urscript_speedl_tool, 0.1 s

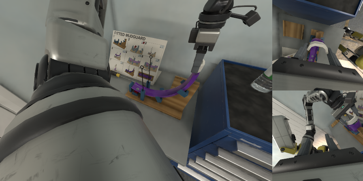R 297 27 115, -91 22 35, 41 63 66, 50. L 221 202 312, 11 99 -6, -48 0 -88, 64. Base. Head 60 48. Camera 1270, 0 74 67, 100 0 0

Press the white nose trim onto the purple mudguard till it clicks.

speedl(in_tool([0.000, 0.000, 0.000, 0.00, 0.00, 0.00]), a=5) # right
rq_move(138) # right
speedl(in_tool([0.005, 0.008, 0.048, 0.00, 0.00, 0.00]), a=5) # left
rq_move(129) # left
set_base([0.000, 0.000, 0.00])
set_head([0.00, 0.00])
